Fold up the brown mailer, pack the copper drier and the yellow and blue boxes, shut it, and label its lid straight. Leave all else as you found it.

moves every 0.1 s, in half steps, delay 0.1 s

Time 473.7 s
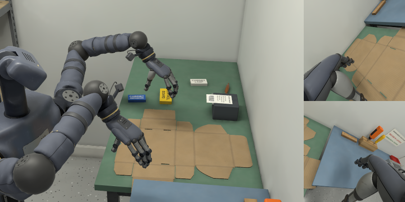C530 R490684494500600500590500456096t515488623i521606624m504606625r487607622l472604602e437650431 L513691606500600500410500544096t515512623i521394624m504394625r487393622l472396602e426669653

hold
R500496500 L500496500
R500490500e500490500 L500490500e500490500
R500480500e500478500 L500480500e500478500
R499470498e500468500 L499470498e498466501
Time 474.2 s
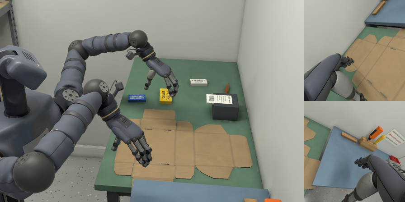C530 R490682494500600500590500456096t515488623i521606624m504606625r487607622l472604602e437649431 L513689606500600500410500544096t515512623i521394624m504394625r487393622l472396602e426668653

R499460498e500462500 L499460498e500460500
R500452500e498456501 L500452500e503458501
R500448500e499454503 L500446500e504458499
R498452501e498456501 L500452500e502458499
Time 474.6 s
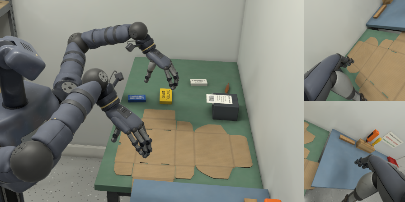C530 R490673494500600500590500456096t515488623i521606624m504606625r487607622l472604602e436641431 L513680606500600500410500544096t515512623i521394624m504394625r487393622l472396602e426660653

R498458501e500460500 L500460500e500460500
R500460500e500460500 L500460500e500462500
R500462500e500460500 L500460500e500462500
R500464500e500462500 L500464500e498462501
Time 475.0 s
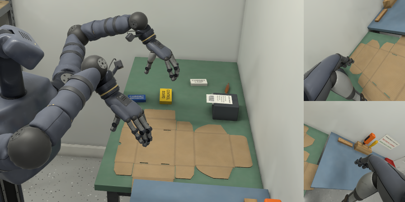C530 R490663494500600500590500456096t515488623i521606624m504606625r487607622l472604602e436632432 L513670606500600500410500544096t515512623i521394624m504394625r487393622l472396602e427651653

R499460498e500462500 L500462500e500462500
R499464498e502464499 L497464499e498462501
R500462500e502460499 L499460498e498460501
R500458500e500456500 L500458500e500456500
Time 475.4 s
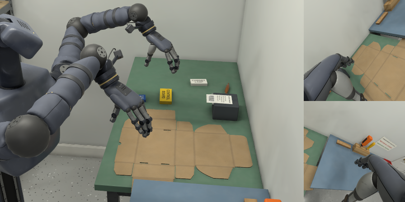C530 R489655494500600500590500456096t515488623i521606624m504606625r487607622l472604602e436623432 L513662606500600500410500544096t515512623i521394624m504394625r487393622l472396602e427643653

R500456500e500456500 L500456500e500456500
R500454500e500456500 L500454500e500456500
R500456500e500456500 L500454500e500456500
R499456498e500456500 L499456498e500456500
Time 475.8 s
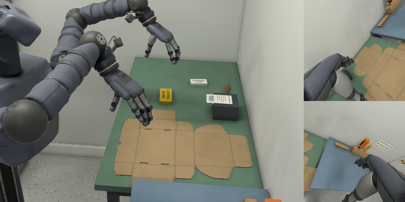C530 R490645494500600500590500456096t515488623i521606624m504606625r487607622l472604602e436614432 L513652606500600500410500544096t515512623i521394624m504394625r487393622l472396602e427633653

R499458498e500456500 L499458498e500456500
R500456500e500456500 L500456500e500456500
R500456500e500456500 L500456500e500456500
R500456500e500456500 L500458500e497456499
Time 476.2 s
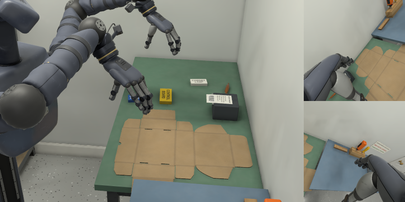C530 R490636494500600500590500456096t515488623i521606624m504606625r487607622l472604602e436604431 L513643606500600500410500544096t515512623i521394624m504394625r487393622l472396602e427624653

R500462500e502460499 L500464500e497458499
R500472500e503466498 L498472501e496462501
R500484500e501478497 L500480500e496474501
hold
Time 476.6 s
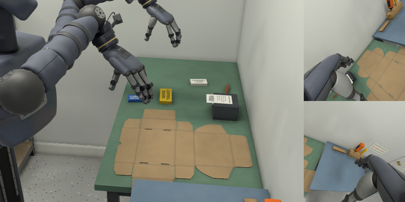C530 R490628494500600500590500456096t515488623i521606624m504606625r487607622l472604602e437596431 L513636606500600500410500544096t515512623i521394624m504394625r487393622l472396602e426615654

R499498498
hold
hold
hold
B500500503
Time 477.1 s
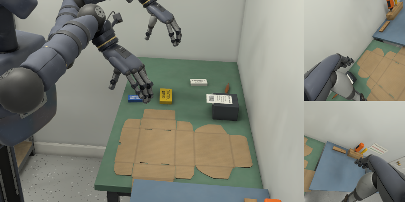C530 R490628494500600500590500456096t515488623i521606624m504606625r487607622l472604602e436595431 L513635606500600500410500544096t515512623i521394624m504394625r487393622l472396602e426613653

B500500512
B499500525
R499500503 L497500502 B499500538
R499498506 L496500505 B499500550
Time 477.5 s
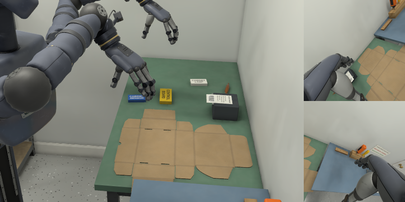C530 R491628499500600500592500461096t515488623i521606624m504606625r487607622l472604602e440595433 L509635611500600500408500539096t515512623i521394624m504394625r487393622l472396602e422613655

R499498506 B499500559
B498500567
L498498501 B498500572
B498500575
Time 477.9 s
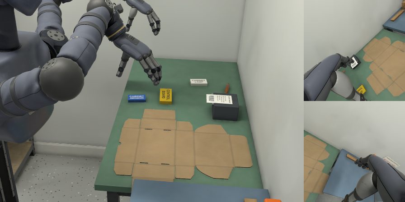C530 R495628520500600500598500478096t515488623i521606624m504606625r487607622l472604602e455595444 L491635634500600500402500522096t515512623i521394624m504394625r487393622l472396602e399613659

B498500576
B498500575
B498500572
B498500566
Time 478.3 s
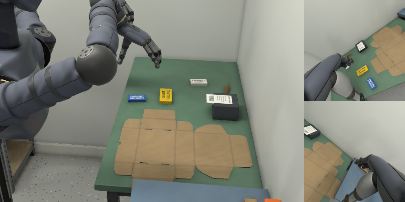C530 R493628545500600500600500501096t515488623i521606624m504606625r487607622l472604602e472595463 L464635655500600500400500499096t515512623i521394624m504394625r487393622l472396602e369613659

B499500558
B499500548
B499500536
L503500498 B499500524
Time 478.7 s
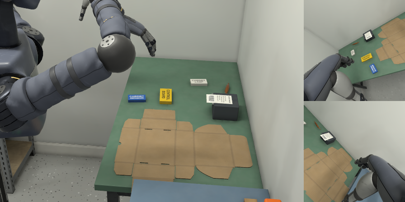C530 R489628563500600500598500517096t515488623i521606624m504606625r487607622l472604602e482594479 L442635667500600500402500483096t515512623i521394624m504394625r487393622l472396602e345613654

B500500511
R502500496 L505500497
hold
hold
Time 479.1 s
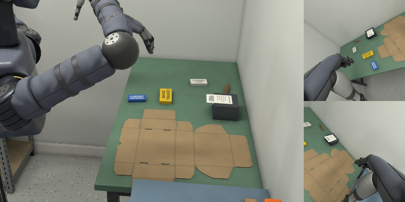C530 R488628566500600500598500520096t515488623i521606624m504606625r487607622l472604602e484594484 L438635668500600500402500480096t515512623i521394624m504394625r487393622l472396602e340613653

hold
hold
hold
R498502501501498502500
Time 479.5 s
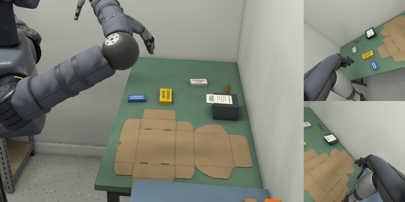C530 R488628566500600500598500520096t515488623i521606624m504606625r487607622l472604602e484595484 L438635668500600500402500480096t515512623i521394624m504394625r487393622l472396602e340613653

R498504504502496503500
R496506508503494508500e501502497
R491510511505492511500e502504496
R486512514508490516500e504506495
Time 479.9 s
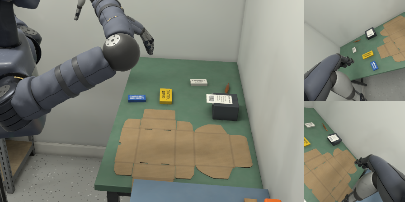C530 R487629567496600502597504524096t515488623i521606624m504606625r487607622l472604602e485595483 L438635668500600500402500480096t515512623i521394624m504394625r487393622l472396602e340613653

R483514521511488519500e506510494
R479514523513486523500e506512491
R476512526517484525500e508514490
R474508529519482528500e508516487
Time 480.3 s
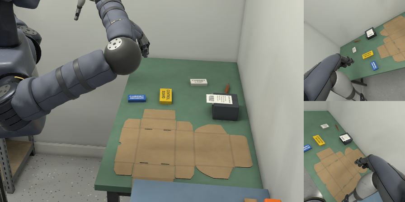C530 R482632572480598509593516534096t515488623i521606624m504606625r487607622l472604602e486597482 L438635668500600500402500480096t515512623i521394624m504394625r487393622l472396602e340613653

R469504533523482531500e507516488
R468498535527482533500e507518486
R469490537530484535500e509520484
R471480539536486536500e511524483
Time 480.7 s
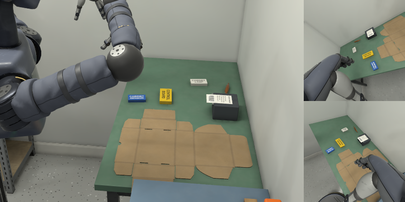C530 R474632580457588521582529550096t515488623i521606624m504606625r487607622l472604602e487600479 L438635668500600500402500480096t515512623i521394624m504394625r487393622l472396602e340613653

R473470539540488538500e509524482
R479458538545490539500e508526480
R491446537548494540500e509528477
R506436534551500541500e510532479
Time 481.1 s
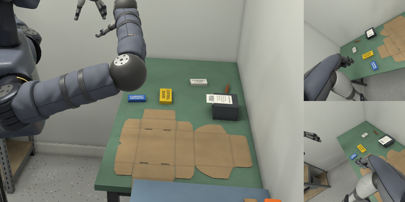C530 R468624589432562539568532566096t515488623i521606624m504606625r487607622l472604602e489605476 L438635668500600500402500480096t515512623i521394624m504394625r487393622l472396602e340613653

R524426529554508541500e509532477
R543420522557514542500e508534476
R565420514557522542500e506532477
R571444520549528559500e510544493
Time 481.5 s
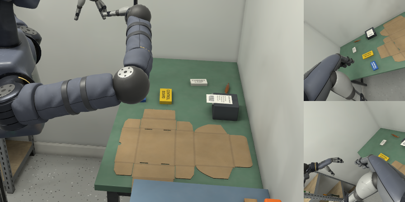C530 R475606596423519561564524573096t515488623i521606624m504606625r487607622l472604602e491612472 L438635668500600500402500480096t515512623i521394624m504394625r487393622l472396602e340613653

R568482534539528584500e514564514
R568514541533526603500
R576538538531526612500
R584558528529528613500
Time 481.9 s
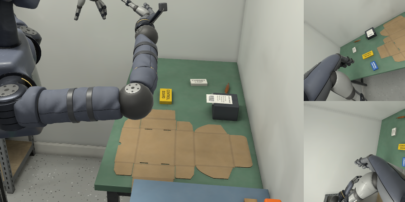C530 R491600604447456572558544569096t515488623i521606624m504606625r487607622l472604602e494624473 L438635668500600500402500480096t515512623i521394624m504394625r487393622l472396602e340613653

R590580517529530613500e501582533
R590602505528532611500e496580529
R582626496527534609500e489586531
R570648487526538608500e484586530
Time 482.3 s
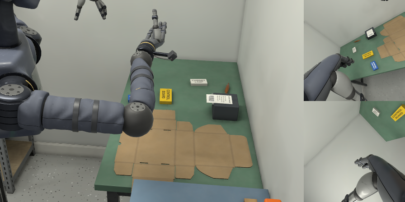C530 R513618606517424563526565571096t515488623i521606624m504606625r487607622l472604602e494643480 L438635668500600500402500480096t515512623i521394624m504394625r487393622l472396602e340613653

R552662480527540609500e479580531
R527664479533538610500e476574535
R511646483535534611500e478558532
R502622489537526613500e484536523
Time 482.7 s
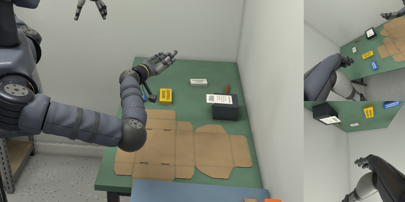C530 R525654601584457534495556583096t515488623i521606624m504606625r487607622l472604602e490661487 L438635668500600500402500480096t515512623i521394624m504394625r487393622l472396602e340613653

R492604496535520611500e489520517
R476594499534520605500e491516516
R461588502529524601500e491514516
R459580496524526594500e492514510
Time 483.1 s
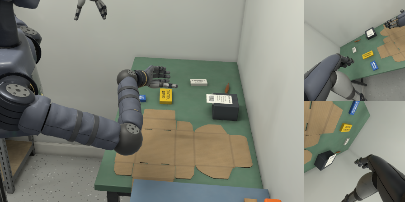C530 R522680600595527516478520595096t515488623i521606624m504606625r487607622l472604602e487667491 L438635668500600500402500480096t515512623i521394624m504394625r487393622l472396602e340613653

R486574468514528582500e495514489
R519570439505528569500e498514468
R532564426501526559500
R526558427499524553500
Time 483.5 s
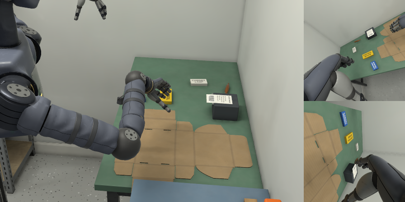C530 R520698591566575503493502600096t515488623i521606624m504606625r487607622l472604602e485670489 L438635668500600500402500480096t515512623i521394624m504394625r487393622l472396602e340613653

R518546433502524549500
R511538440502522547500
R506530448503518541500
R503524455504516538500e500502471
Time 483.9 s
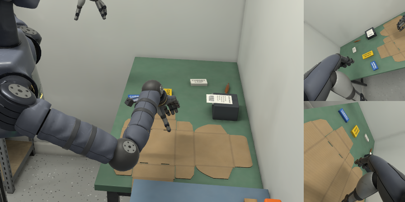C530 R522708577535594496509501600096t515488623i521606624m504606625r487607622l472604602e484673480 L438635668500600500402500480096t515512623i521394624m504394625r487393622l472396602e340613653

R504520459503516534500e499500474
R503512464504514528500e497502478
R500508471504510524500e497502481
R499506477503508519500
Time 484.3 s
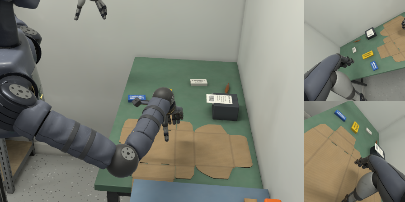C530 R522712568511599496519502598096t515488623i521606624m504606625r487607622l472604602e484674474 L438635668500600500402500480096t515512623i521394624m504394625r487393622l472396602e340613653

R499504481503508515500
R499504488503506512500
R500502493
hold
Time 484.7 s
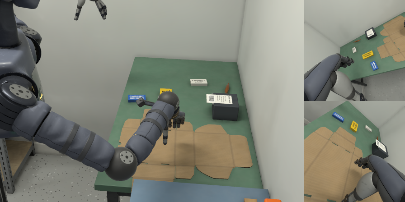C530 R521713565500600498524502597096t515488623i521606624m504606625r487607622l472604602e483675472 L438635668500600500402500480096t515512623i521394624m504394625r487393622l472396602e340613653

R499500498500500500500
hold
R500500500
hold
Lm500503500
Li498500500m500520498r500513502l500503502
Li496500500m500547483r501546492l502524507
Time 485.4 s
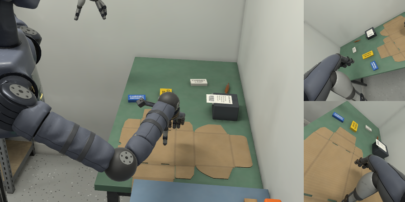C530 R521713565500600498524502597096t515488623i521606624m504606625r487607622l472604602e483675471 L438635668500600500402500480096t515512623i521394624m504396625r487393622l472396602e340613653

Li495500500m502556459r502562468l506556494
Lm502541454r502551450l507562465
Li498500500m502517466r501521456l504540454
Lr501505477l502511463
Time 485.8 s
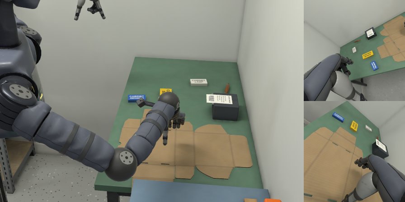C530 R521713565500600498524502597096t515488623i521606624m504606625r487607622l472604602e483675471 L438635668500600500402500480072t515512623i516396624m506455583r489459584l478459586e340613653

Ll501500487
Rt500501501i500499501m500498500r500498500l500499501 L502500499t500499500i499502500r501501495l501499494
R500504500t500510501i500490501m500490500r500490500l500493504 L524522489500496500500t500490501i499510501r500500496
R500510500t500511501i500488501m500488500r500488500l500492504 L555552475501490502500t500488501i500511501l500499498
